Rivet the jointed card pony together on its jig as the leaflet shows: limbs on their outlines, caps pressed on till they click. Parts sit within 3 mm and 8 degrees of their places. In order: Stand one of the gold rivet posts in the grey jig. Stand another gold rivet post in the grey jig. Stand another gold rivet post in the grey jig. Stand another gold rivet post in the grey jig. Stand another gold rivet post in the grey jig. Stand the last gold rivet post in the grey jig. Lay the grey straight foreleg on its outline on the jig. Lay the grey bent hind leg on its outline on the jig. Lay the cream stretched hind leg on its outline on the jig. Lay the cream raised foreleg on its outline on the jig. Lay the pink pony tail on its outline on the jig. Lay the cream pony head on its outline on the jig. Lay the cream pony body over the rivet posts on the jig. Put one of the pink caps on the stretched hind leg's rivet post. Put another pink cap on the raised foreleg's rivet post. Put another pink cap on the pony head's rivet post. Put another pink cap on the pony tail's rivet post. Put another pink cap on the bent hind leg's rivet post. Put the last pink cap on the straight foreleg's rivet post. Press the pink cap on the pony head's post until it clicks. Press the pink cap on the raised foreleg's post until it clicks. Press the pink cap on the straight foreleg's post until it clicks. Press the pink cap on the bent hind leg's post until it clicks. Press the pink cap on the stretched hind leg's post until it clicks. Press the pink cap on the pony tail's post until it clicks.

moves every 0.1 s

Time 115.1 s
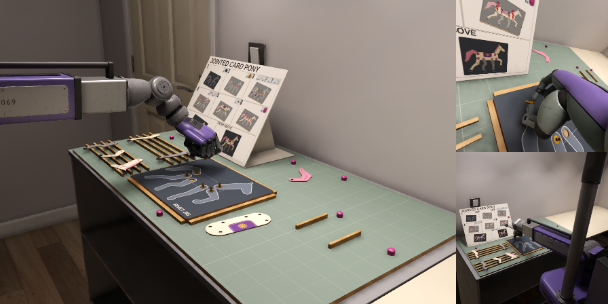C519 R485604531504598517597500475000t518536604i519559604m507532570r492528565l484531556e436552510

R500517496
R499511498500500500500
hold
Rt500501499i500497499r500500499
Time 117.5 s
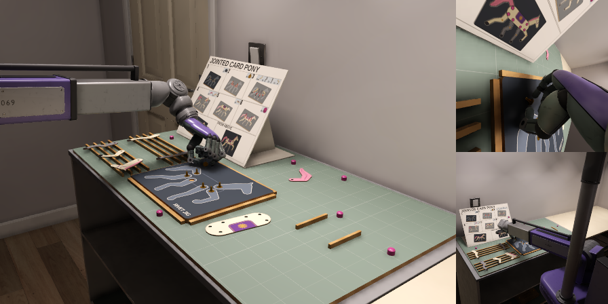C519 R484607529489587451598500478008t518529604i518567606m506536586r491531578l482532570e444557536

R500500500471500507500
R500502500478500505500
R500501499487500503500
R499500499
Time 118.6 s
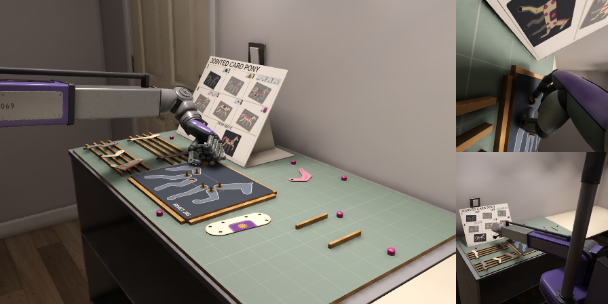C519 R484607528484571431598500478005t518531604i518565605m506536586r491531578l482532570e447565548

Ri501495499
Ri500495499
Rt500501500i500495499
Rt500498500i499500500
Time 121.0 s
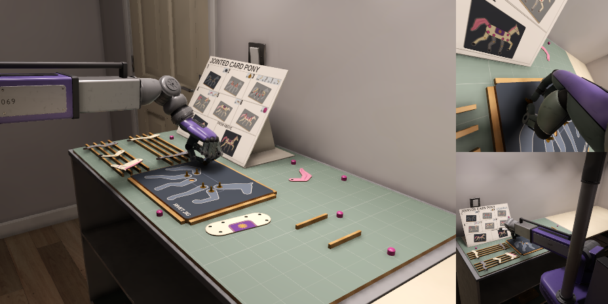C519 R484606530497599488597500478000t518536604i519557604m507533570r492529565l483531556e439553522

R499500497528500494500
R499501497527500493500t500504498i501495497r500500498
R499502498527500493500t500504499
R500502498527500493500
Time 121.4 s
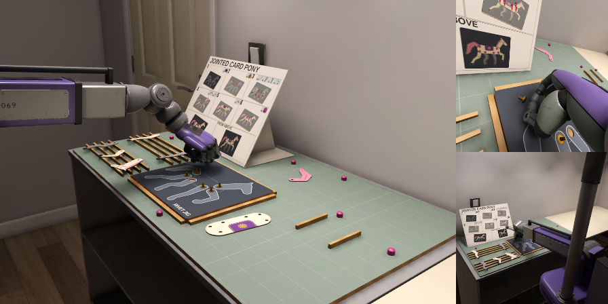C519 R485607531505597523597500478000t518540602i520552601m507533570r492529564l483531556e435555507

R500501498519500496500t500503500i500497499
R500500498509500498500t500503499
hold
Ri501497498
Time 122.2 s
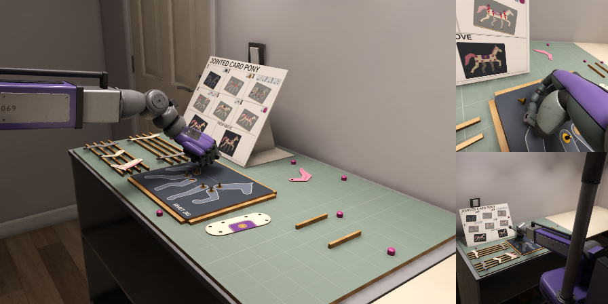C519 R485606531508595531596500474000t517538603i519556603m507533574r492529568l483531559e433556504

R500491502476503507500t500491501
R501492504473500508500r500501503
R502494505472500509500m500501503r500501503l500501502
R502498507471500509500m500501502r500501503l500501502
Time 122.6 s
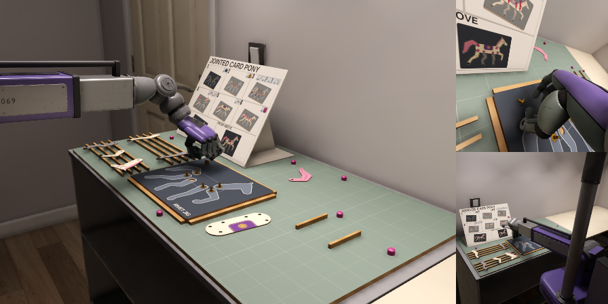C519 R485604532500600499596500471007t517529604i518567605m506536585r491531576l483531566e439551520

R502500508471500509500l500501502
R502502507472500509500l500501504
R502504505474500508500
R501506503477500507500
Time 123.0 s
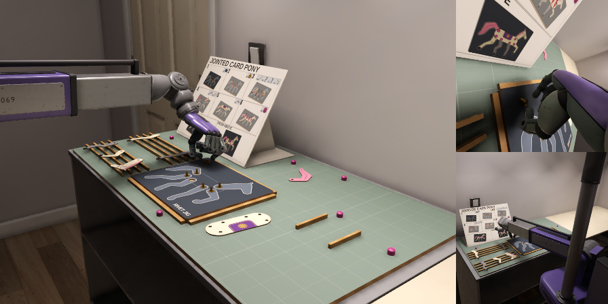C519 R485604533489593465596500471008t517529604i518567605m506536586r491531578l482532570e445554538

R500507501482500506500
R500506499489500504500l500500501
R500505498
R500503498
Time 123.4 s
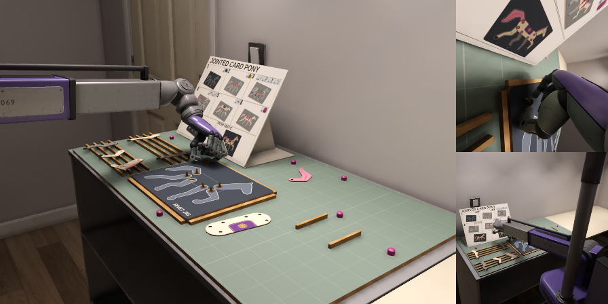C519 R485607533484585449596500471008t517529604i518567605m506536586r491531579l482532570e448559545

R499503499
hold
Rt500503500i500498500
Rt500505500i501495500
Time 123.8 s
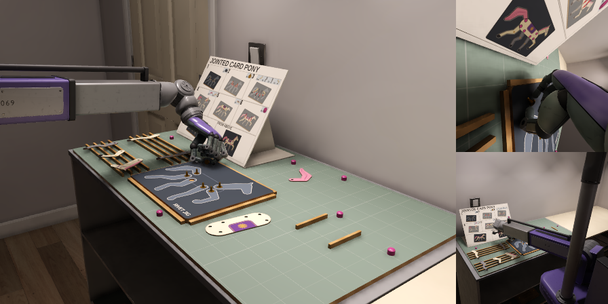C519 R485607533485585449596500471006t517530604i518567605m506536586r491531579l482532570e448560545

hold
Ri501495499
Ri500495499
Rt500501499i500495499
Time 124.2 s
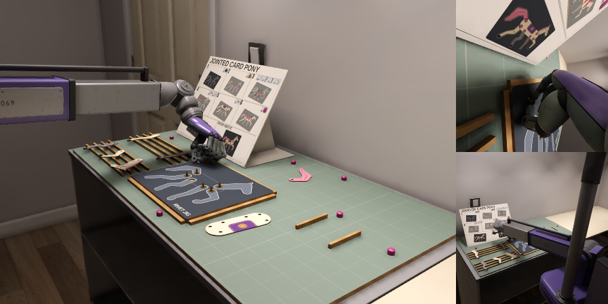C519 R485608533485585449596500471000t517534604i518561604m506536586r491531579l482532570e448560545

Rt500502499i501496499
Rt500500499i500499500
Rt500501499i500498499m500500499r500500498l500500499
Rt501503498i501497498m500498496r500499496l501499496
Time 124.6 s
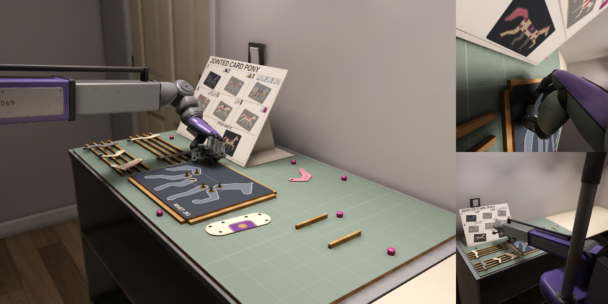C519 R485608533485585449596500471000t517534603i519560604m506536586r491531578l482532569e448560545

hold
Ri501496498m500498496r500499496l501499496
Rm500498496r500499496l501499496
Rm500499496r500499496l501500496
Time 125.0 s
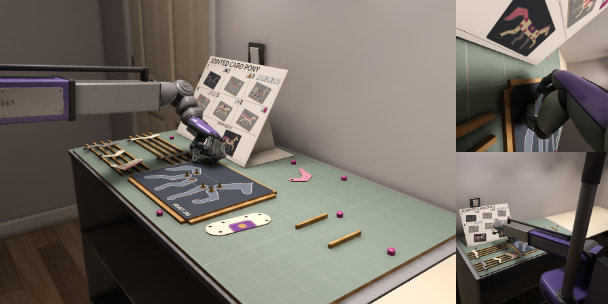C519 R485608533484585450596500471000t518536603i519560603m506533580r491530573l483531564e448560545

Rm500499496r500499496l501500497
Rm501499496r500499496l501500497
R500498499502500499500m501499496r500499496
R500497499505500498500
R500496498511500497500t499501500m500500497r500500497
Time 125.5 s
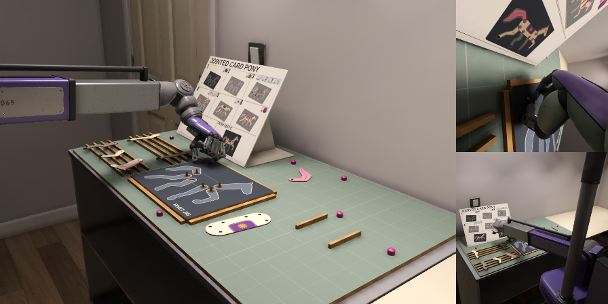C519 R485607534485586452596500471000t518536603i519560603m507532575r492528569l484531560e448559544

R500496497517500495500t499500500i500497499m500501499
R499497497521500494500m499501501r500501499l500501502
R499497498522500493500m499501503r500501500l500501503
R499498498523500493500t500501499m500500503r500501501l500500504
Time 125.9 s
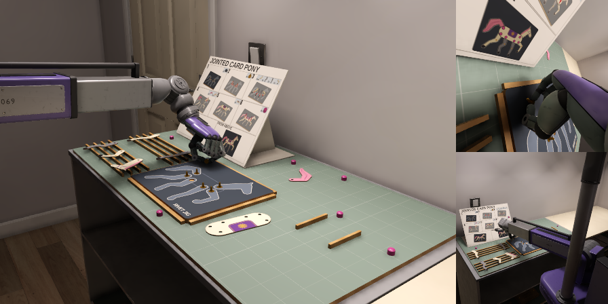C519 R485607534491596473596500471000t518535604i519559604m507533575r492529569l483531560e444555534

R500498498523500492500m500500503l500500503
R499499498523500492500
R499499498523500492500
R499500498523500493500t500502499
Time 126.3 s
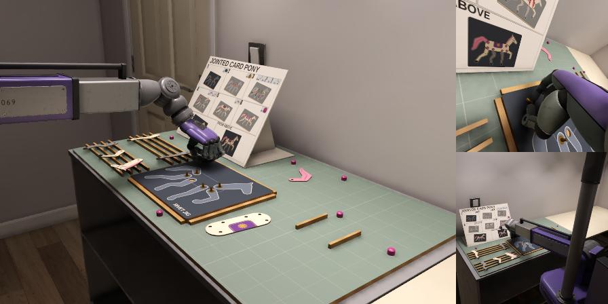C519 R486607535501600502596500471000t518535604i519559604m507533578r492530570l483531562e439554521

R500500498524500493500i501496498m500500499r500500498l501500500
R500500498524500493500t500503498i501495498m500500498r500500497
R500500498523500493500m500500497r500500496l501500499
R499501498523500493500t500504498m500500497l501500498
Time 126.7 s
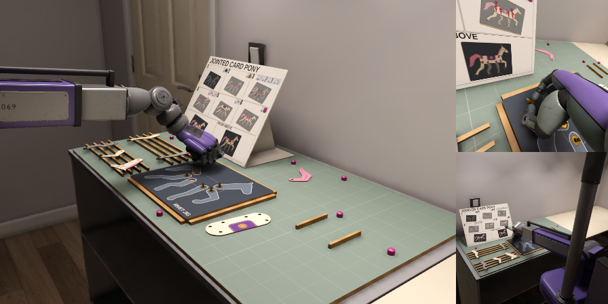C519 R486607536509594532596500471000t518535604i519559604m507533576r492530569l483531561e434557509

R499501498523500493500r500500496
R499502498517500494500m500500498
R500502499509500497500
R500502499t500502498i500497498
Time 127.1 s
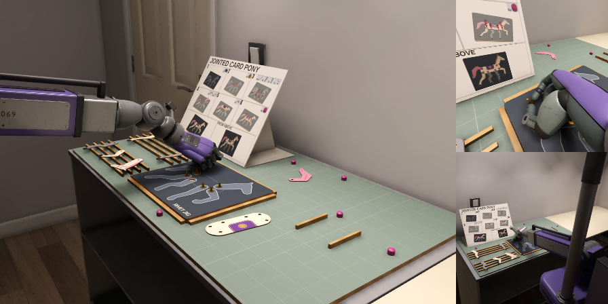C519 R486608536516584552596500471000t517536604i519559604m507533573r492530567l483531559e431563501

Rt500501499m500500502r499500500l500500502
Rm500500503r499500501l500500503
Rm500500504r499500502l500500504
hold
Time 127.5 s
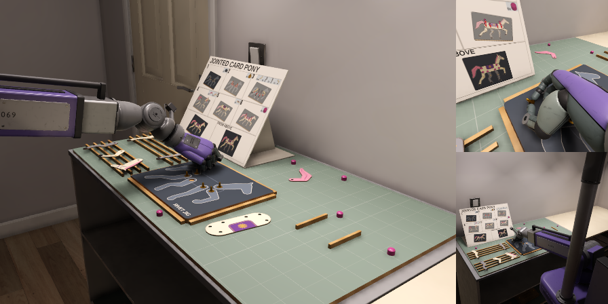C519 R486608536516584552596500471000t518536604i519559604m507533576r492530569l483531562e431563500

Ri500498499m500500501l501500501
Rt500501500i500499500m500500499r500500499l500500499
Rt500499500i500501500m500500498
Rl500500499
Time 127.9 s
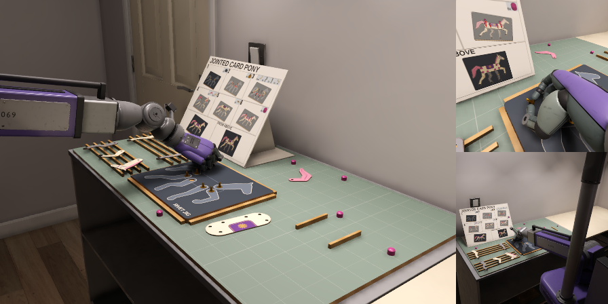C519 R486608536516584552596500471000t518535605i519561604m507533576r492530569l482530561e431563500

Rt500499500i500501500r500500499
Rt500498500i500501500
Rt500496500i499504501
Rt500494500i499506501m500501503r500500503l500501502
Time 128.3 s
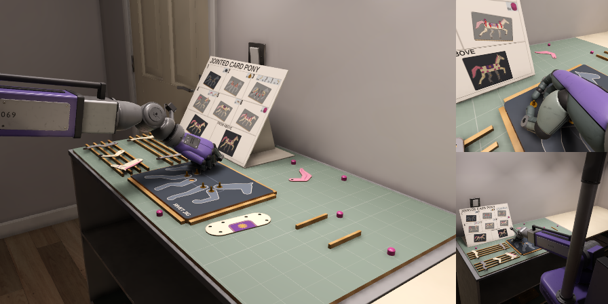C519 R486608536516584552596500471002t518531604i518563605m507533575r492530569l482530561e431563500

Rt500496500m500500506r500500505l500501504
Rm500500507r500500505l500501505
Rm500501506r500502505l500501506
Rr500502504l500501506
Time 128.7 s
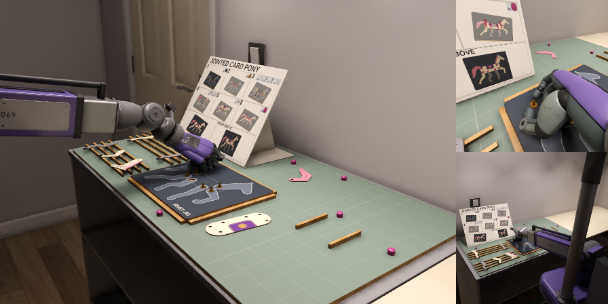C519 R486608536516584552596500471007t518528604i518567605m507534583r492531576l482532567e431563500

R500499499m499501502
R500496499m499501502
R500491499i500501500m500501502
R500486499m500501502l500500501
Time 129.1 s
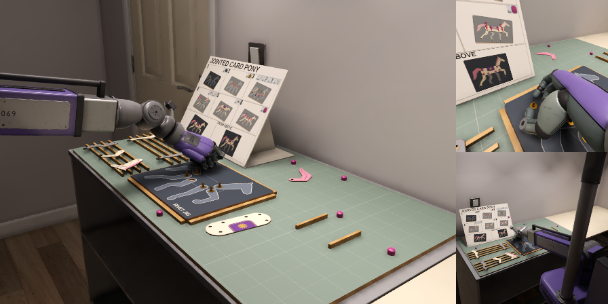C519 R486606536516584552596500471008t518528604i518567605m506535585r492532578l482532570e431562500

R500484499497500501500m500502502
R500485499488500504500i500499500
R500487500479500506500
R500490500473500508500
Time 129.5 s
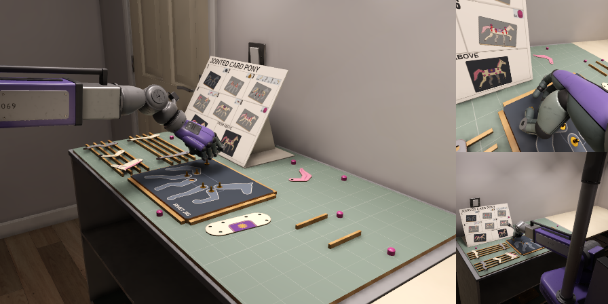C519 R486602536511592537596500471008t518528604i518567605m506536587r492532578l482532570e433555505

R500492499472500509500t500502500i500498500
R499494498471500509500t500503499i500497499m500500499
R499496498474500508500t500500499i500499500m500500499
R499498498483500505500t500501499i500498499
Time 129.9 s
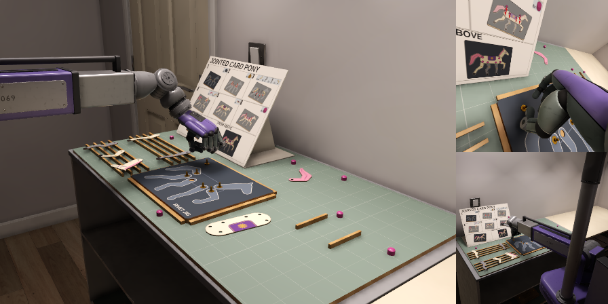C519 R485600534501600503596500471006t518530604i518565605m506536586r492532578l482532570e438549519

Rt500505498i501494497m500499498r500499497l501500498
Rt500501500i500500501m500500501r499500500l500500501
Rt500499501i500502501
Rr500500501
R500504499
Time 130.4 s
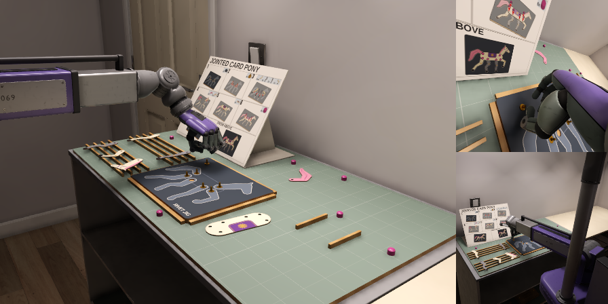C519 R485600534500600500596500471004t518531604i518565605m506536587r491532578l481532571e439548522

R500511499
R500517499
R500517499
R500513499
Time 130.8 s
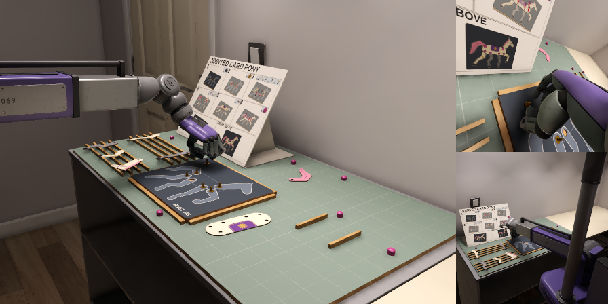C519 R485606534500600500596500471005t518531604i518565605m506536587r492531578l481532571e439553522

R499510498
R499506498
hold
R500500499
Rt500502500i500498500
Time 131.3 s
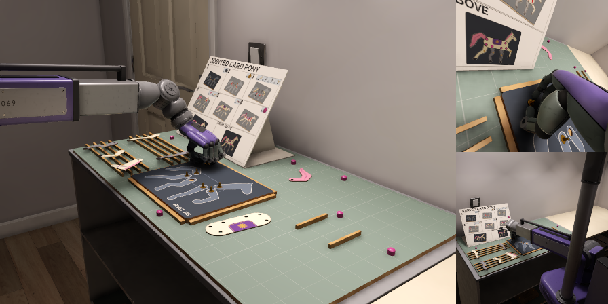C519 R485608534500600500596500471005t518531604i518565604m506536587r492531578l481532571e439555522

Rt500505500i500496500
Ri500496500
Ri501496500
Rt500502500i501496499
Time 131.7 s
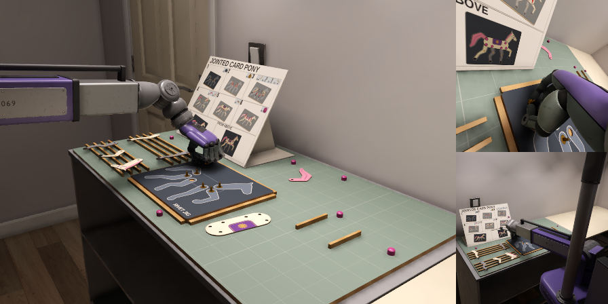C519 R485609534500600500596500471000t518536604i519560604m506536587r492531578l481532571e439555522

Ri501495499
Rt500499500i499500500
Rt500500498i500498499m500499498r500499498l501500499
Rt500502498i500498499m500498496r500499496l502499496
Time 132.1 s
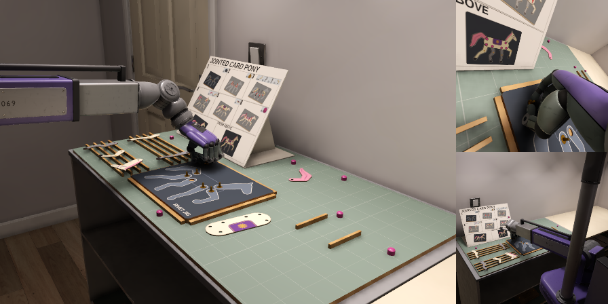C519 R485609534500600500596500471000t518535604i519557603m506536586r492531577l482532570e439555522

R500498499t501504498i501496498m500498496r500499496
R500496499m500498496r500499496l502499496
Rt500504498m500498496r500499496l502500496
Rm500498496r500499496l502500496
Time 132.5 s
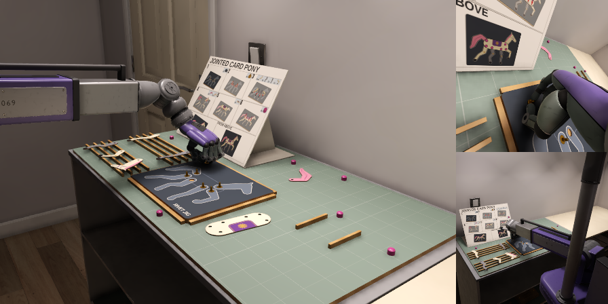C519 R485608534500600500596500471000t518536604i519558604m507533581r492530573l483531564e439555522

Rm500499496r500499496l501500497
Rm500499496r500499496l500500497
hold
R499492498m500500497r500500496l500500498
R498482496500499500500
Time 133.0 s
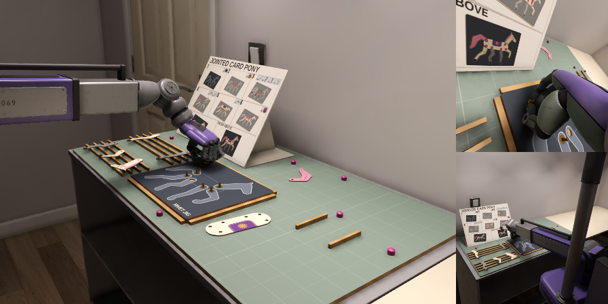C519 R485607534500600500596500471000t518536604i519558604m507532576r492529568l483530560e439554522

R495476482500498500500
R490478464500497500500m500500498r500500497
R485486447500497500500
R482495439500496500500
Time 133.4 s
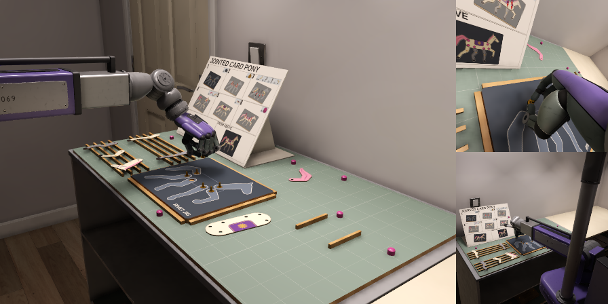C519 R483600524500600500597500474000t518536604i519558604m507532573r492529566l483530559e435548511

R483503444500496500500
R487506455500497500500
R492505472
hold
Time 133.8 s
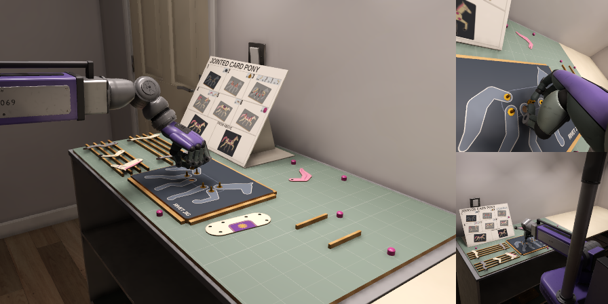C519 R477601506500600501598500478000t518536604i519558604m507532573r492529566l483530559e429549494

R499500497
hold
hold
R500508499
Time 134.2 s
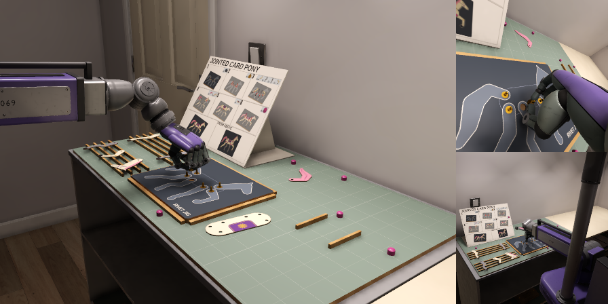C519 R477602506500600500597500478000t518536604i519558604m507532573r492529566l483530559e429549494

R499516499
R499519499
R499515499
R500508499
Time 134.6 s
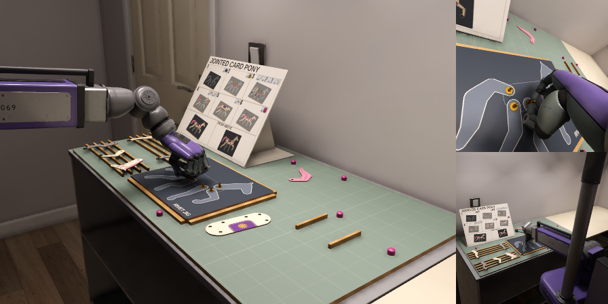C519 R477608506500600500597500478000t518536604i519558604m507532573r492529566l483530559e429554494

hold
hold
Rt500503498i500497499
Rt500501499i500499499r500500499
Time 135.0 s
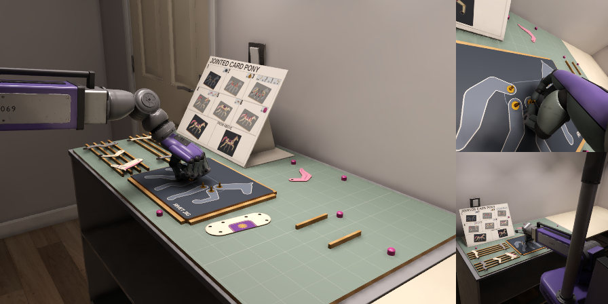C519 R477609506500600500597500478000t518536604i519558604m507532573r492529566l483530559e429555494

Rt500499500i500501500r500500501
Rr499500500
Rt500498500i500501500r500500499
Rt500496500i499504501m500501503r500500503l500501504
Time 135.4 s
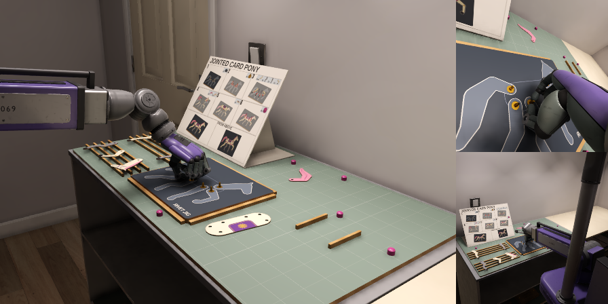C519 R477609506500600500597500478000t518535604i519559604m507532573r492529567l483530559e429555494

Rt500494501i499506501r500502505l500501505
Rt500496500m500500507r499501505l500500504
Rt500499500i499505501m500500507r499502505l500500505
Rm500501506r499501503l500500505
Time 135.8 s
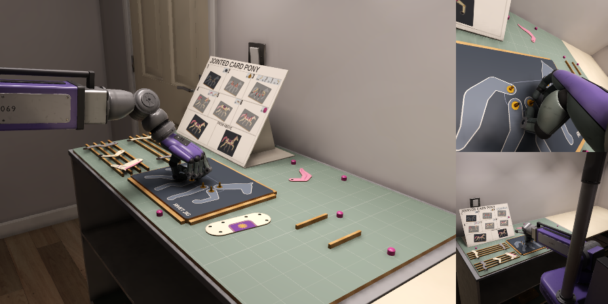C519 R477609506500600500597500478003t518530604i518564604m507533580r492530573l482531564e429555494

Rr500501503
R500497499m500501503r500501502
R500493499m500501503r500500502l500501502
R500487499m500501502r500500502l500501502
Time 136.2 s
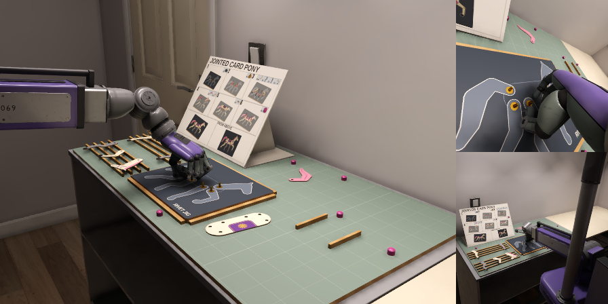C519 R477607506500600500597500478005t518531604i518566605m507534585r491531577l482531568e429554494

R499483502t500498499i500501500m500501502l500501502
R496482513500505500500t500497499i500501500m499501501l500501502
R492483529500510500500t500497500i500501500m499502501
R488488547500517500500
